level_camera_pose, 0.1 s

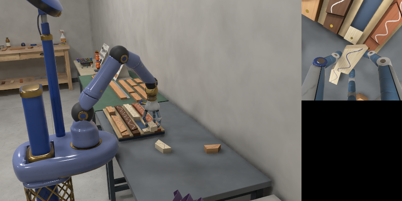R -12 708 1676, 0 100 -1, 94 0 33, 60, tips 0 -37 151, 34 20 151, -32 19 151. Base. Camera 807, -1 32 95, 100 3 0
R497677669500600499594500533060t500500500i500500500m500500500 B500500500

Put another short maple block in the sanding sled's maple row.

R490678684500600499595500533045t500505499i498496499m502497499
